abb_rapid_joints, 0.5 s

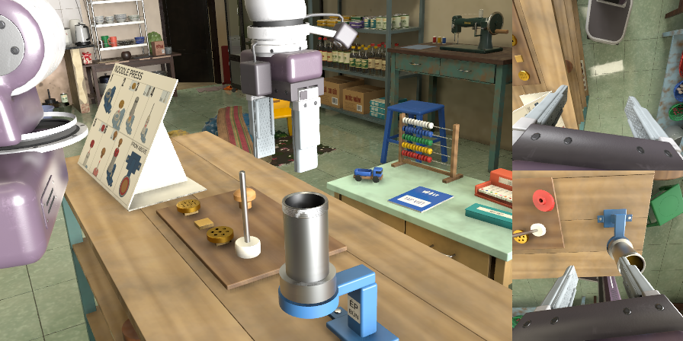R joints 93 4 26 119 0 31 154, 43 -478 1091, 0 0 -100, -92 -40 0, 69. L joints -38 22 -11 114 0 55 38, 347 -39 1193, 0 0 -100, 0 100 0, 94. Torso joints 826. Base. Camera -552 -321 1287, 92 -19 -33, -22 -97 -6
T_ROB_R: MoveAbsJ [93.2,3.8,25.9,119.1,-0.5,31.4,153.6], vmax, fine, tool0;
T_ROB_R: g_MoveTo 69.0;
T_ROB_L: MoveAbsJ [-38.3,22.4,-11.3,114.2,-0.1,54.6,38.4], vmax, fine, tool0;
T_ROB_L: g_MoveTo 94.0;
Set_torso [825.9];
Set_base [0.0,0.0,0.0];

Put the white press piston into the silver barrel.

T_ROB_R: MoveAbsJ [70.2,9.0,28.7,116.4,0.0,26.2,154.5], vmax, fine, tool0;
T_ROB_R: g_MoveTo 36.0;
T_ROB_L: MoveAbsJ [-38.3,22.4,-11.3,114.2,0.0,54.7,38.3], vmax, fine, tool0;
